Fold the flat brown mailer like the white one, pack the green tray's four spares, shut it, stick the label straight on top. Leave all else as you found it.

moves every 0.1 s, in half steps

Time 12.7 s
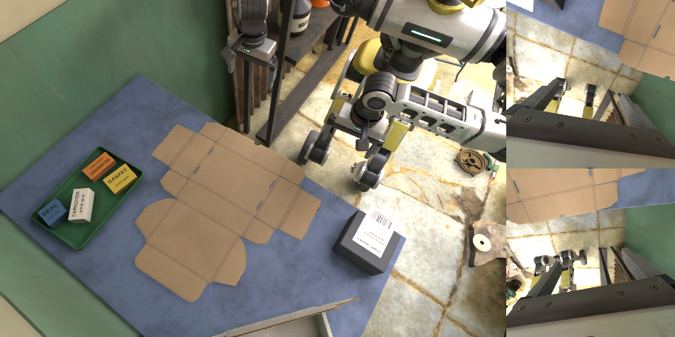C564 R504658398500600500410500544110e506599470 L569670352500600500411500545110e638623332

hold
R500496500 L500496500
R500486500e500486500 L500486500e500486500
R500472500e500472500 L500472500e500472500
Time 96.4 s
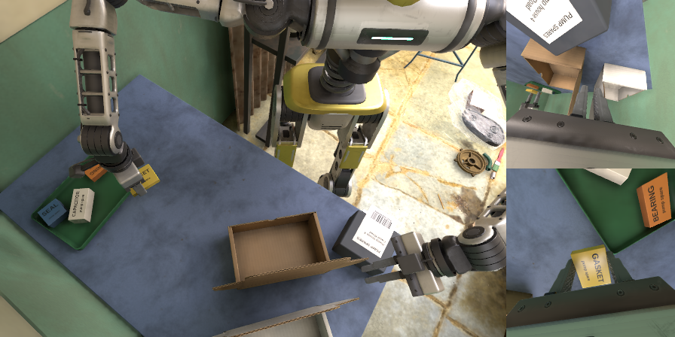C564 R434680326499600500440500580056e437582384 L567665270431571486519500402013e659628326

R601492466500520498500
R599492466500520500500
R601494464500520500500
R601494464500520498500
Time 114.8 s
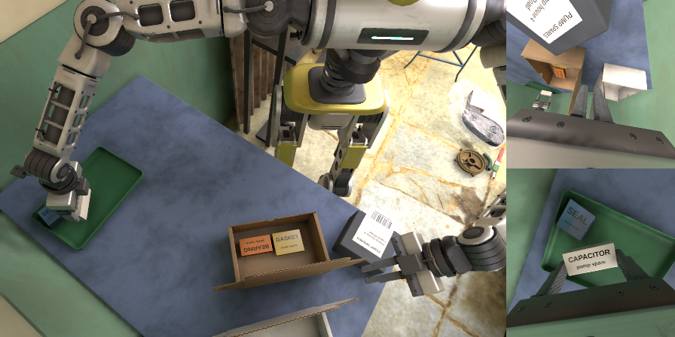C564 R393685315479598498490500599086e436595370 L567665270431571486519500402013e659628326

R536422456
R552442436
R564460423
R573472420
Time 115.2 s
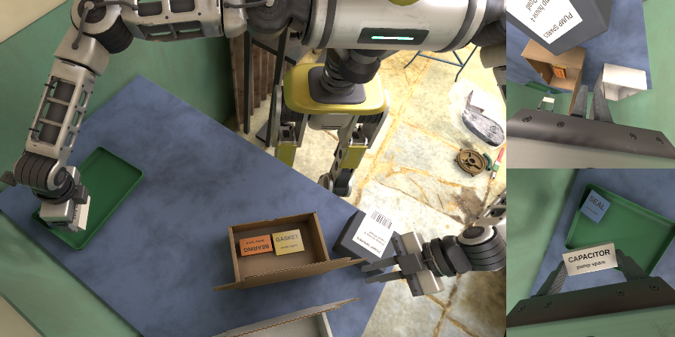C564 R404672303479598498490500599086e437595368 L567665270431571486519500402013e659628326

R576474425e507514459
R585478434500492500500
R594482443498482500500
R602492458500470500500
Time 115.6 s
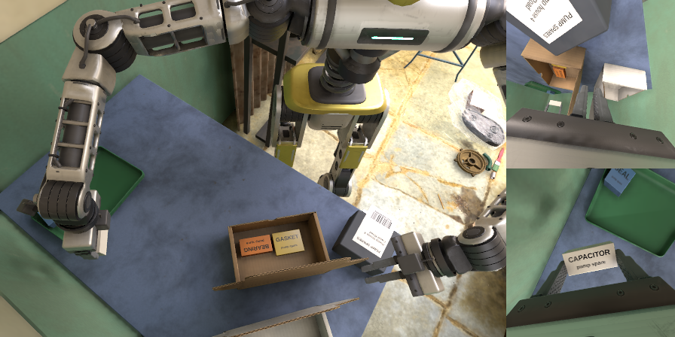C564 R422668288479598497484500599086e438598360 L567665270431571486519500402013e659628326

R605496469500458500500
R609500482500452500500
R610504490500452500500
R612506494500452498500
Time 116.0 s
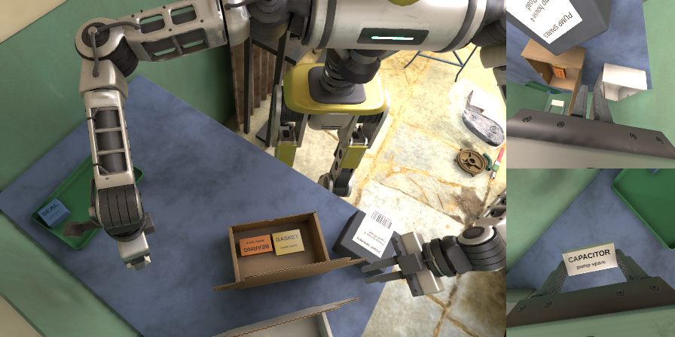C564 R445667284481598490452500588086e439599358 L567665270431571486519500402013e659628326

R614508494500452498500
R612506494500454500500e509510473
R612506494500454500500e515512464
R612506494500454500500e517516462
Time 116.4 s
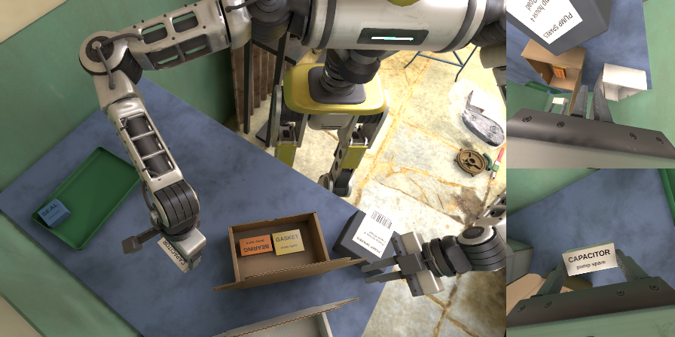C564 R469669282486598484425500566086e441602352 L567665270431571486519500402013e659628326

R614508494500454498500
R614506494500454498500
R612504494500452500500
R611506496500452500500
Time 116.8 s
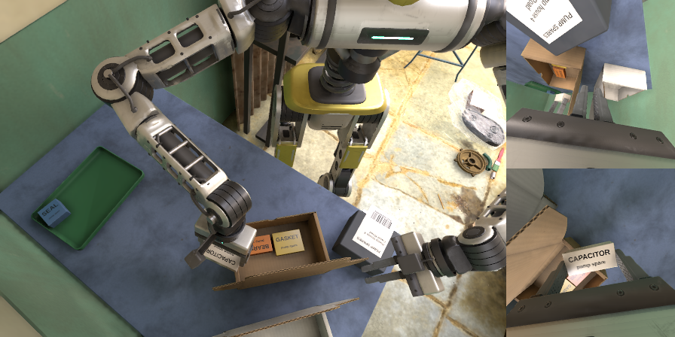C564 R494670281492598480407500536086e447607342 L567665270431571486519500402013e659628326

R614506494500454500500e544520441
R614506494500454498500
R610504494500454498500
R601504497500458500500
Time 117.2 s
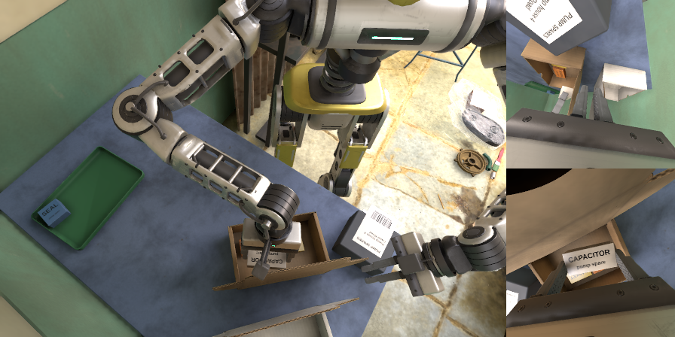C564 R515671280499598479400500506086e457612329 L567665270431571486519500402013e659628326

R587504497500464500500
R559504499500476500500
R530502500500488500500
R510500499
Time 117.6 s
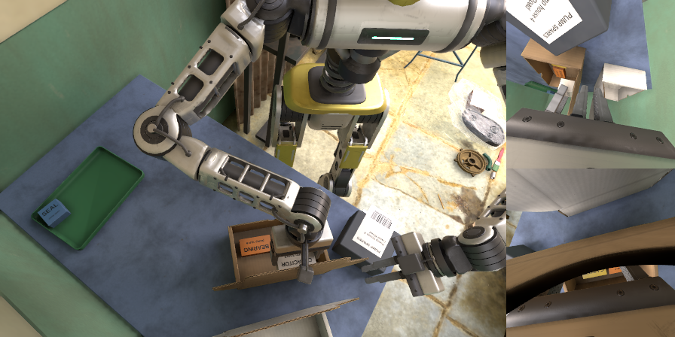C564 R532672279503598480402500482086e465614323 L567665270431571486519500402013e659628326

R502500500500498498500
R500500500
R500500500500500500500
hold
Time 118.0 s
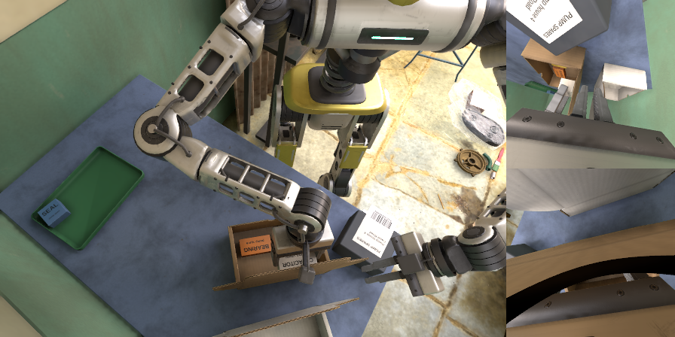C564 R532672279504598480402500481086e466614323 L567665270431571486519500402013e659628326

R500504500
R500526502
R501550504
R501570504e507524505
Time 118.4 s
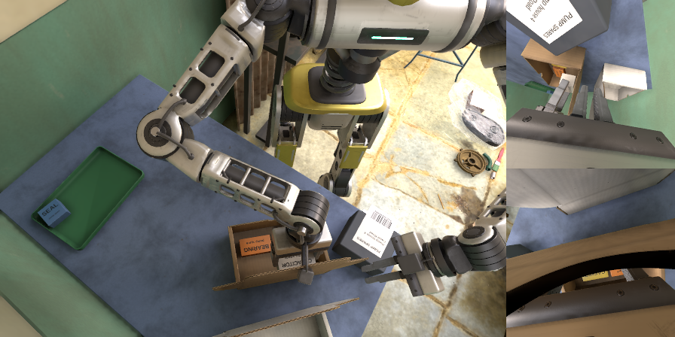C564 R532678280504598480402500482086e466617323 L567665270431571486519500402013e659628326

R500578502e509526505
R500568500e509524505
R500548500
R500524500
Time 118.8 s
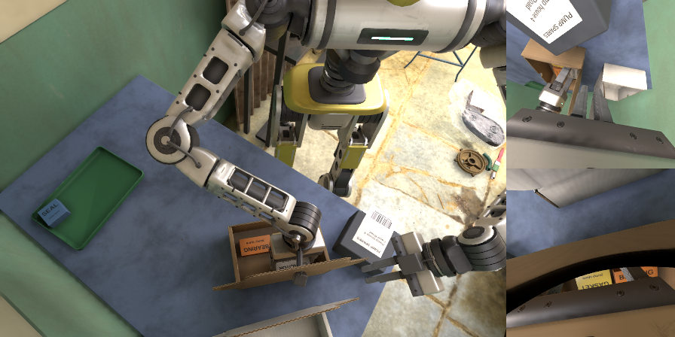C564 R532692280504598480402500482086e468622324 L567665270431571486519500402013e659628326

R500508500500500500509
hold
hold
hold
R500468500
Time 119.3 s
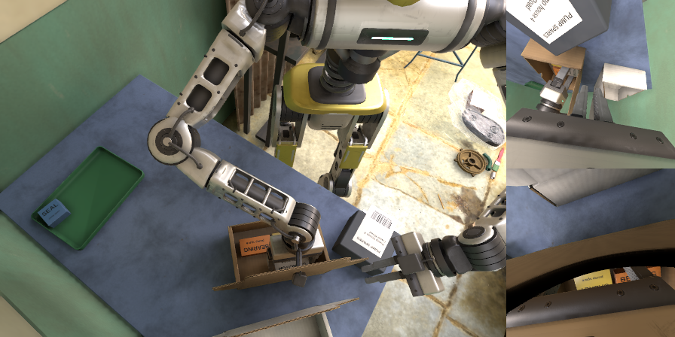C564 R532693280504598480402500482095e469622324 L567665270431571486519500402013e659628326

R500436500
R500422500
R494430501
R462458499500502500500
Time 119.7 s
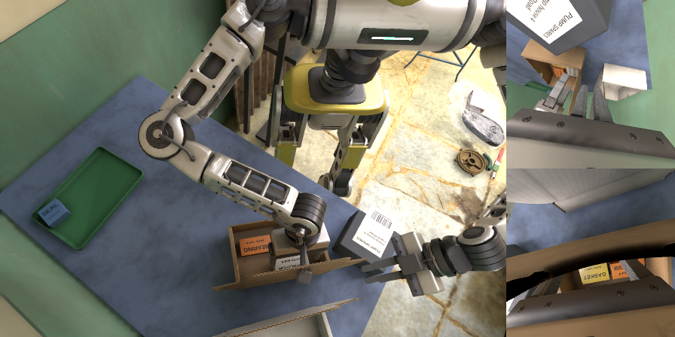C564 R532678280504598480402500482095e466617324 L567665270431571486519500402013e659628326

R426486497498504502465
R402502498498506500500
R394504497498508500500e441470555
R392502496500508500500
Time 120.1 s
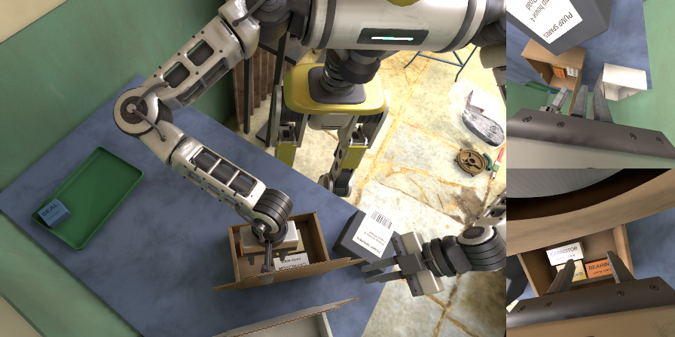C564 R513677279503598478401500486060e454612334 L567665270431571486519500402013e659628326

R392502494500506502500
R392502496498506502500
R392502496498506500500
R392502496498506500500
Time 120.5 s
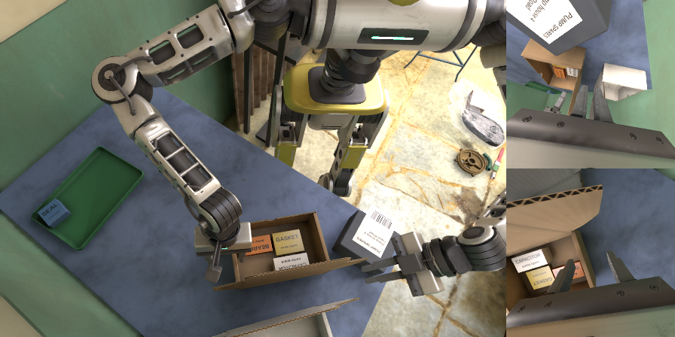C564 R490677279502597477400499490060e445606346 L567665270431571486519500402013e659628326

R392502496498508502500
R394502497498508502500
R394502497500506500500
R392502496500506500500
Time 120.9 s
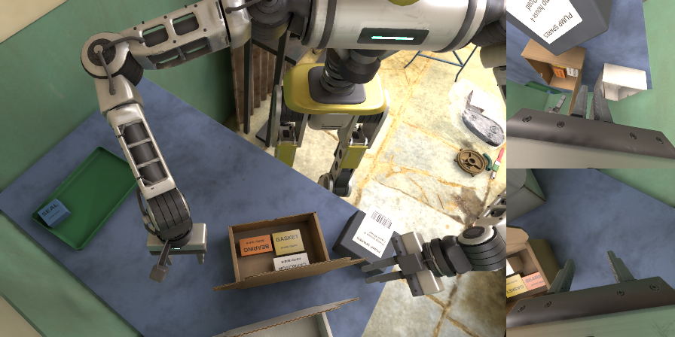C564 R466678278500597476400499495060e440602355 L567665270431571486519500402013e659628326

R391502498498506502500
R393504505498508502500
R394504509498508502500
R393502515498508500500
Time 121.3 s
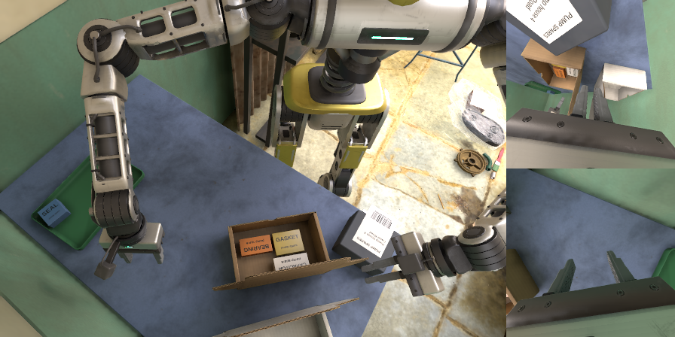C564 R443678279498597475400498501060e439600360 L567665270431571486519500402013e659628326

R394504523498510502500
R397506531496518501500
R399506536494528503500
R400504542492534503500
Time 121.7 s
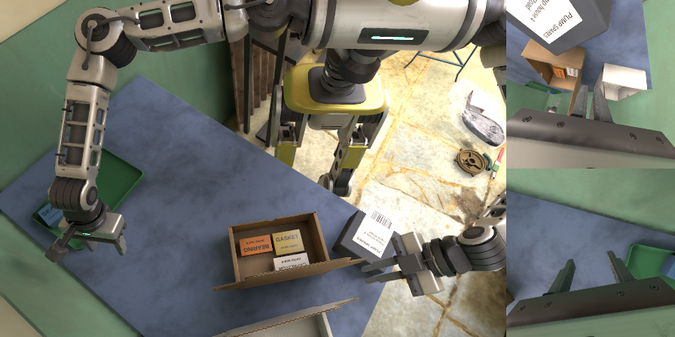C564 R420679285494596472401498514060e437598365 L567665270431571486519500402013e659628326

R401506550492536503500
R404506556492534503500
R410508559492534503500
R410508561492534503500
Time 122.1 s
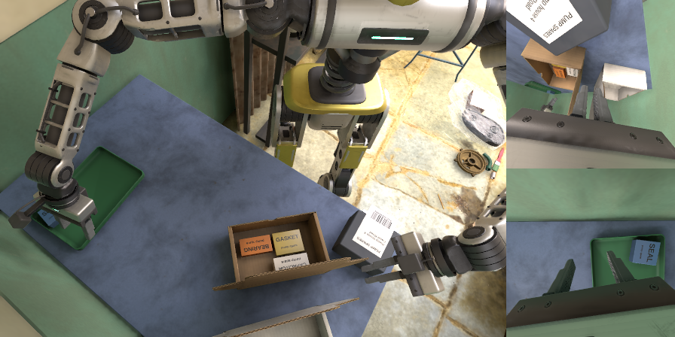C564 R400681296485594469408498539060e436595370 L567665270431571486519500402013e659628326

R410508561492532501500
R414506560494530501500
R422506557494528503500
R442504541496522501500
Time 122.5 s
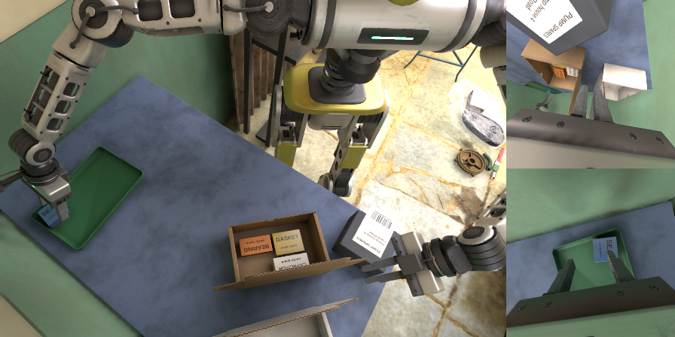C564 R381682309476592468420500559060e436594372 L567665270431571486519500402013e659628326

R464502526498514502500
R485502510
hold
hold
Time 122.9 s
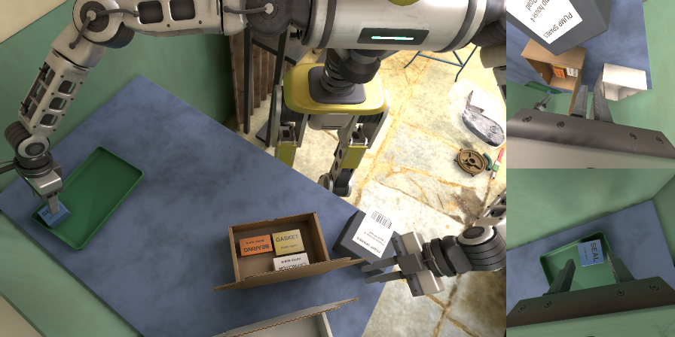C564 R376683313474591469423500564060e436595372 L567665270431571486519500402013e659628326

hold
hold
hold
R500502500
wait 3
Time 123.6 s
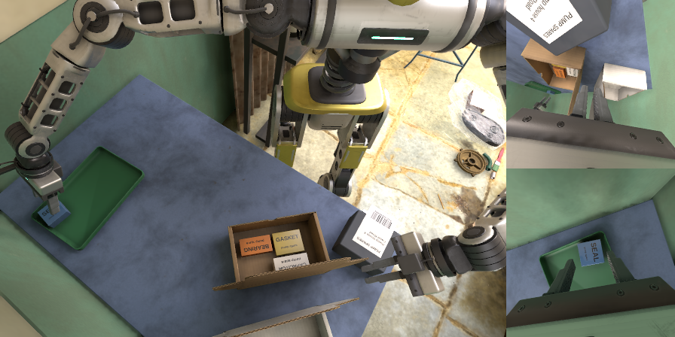C564 R377683313474591469423500564060e436595372 L567665270431571486519500402013e659628326

R500516498498502500500
R500536498498504500500
R500550498
R498552500500502500497
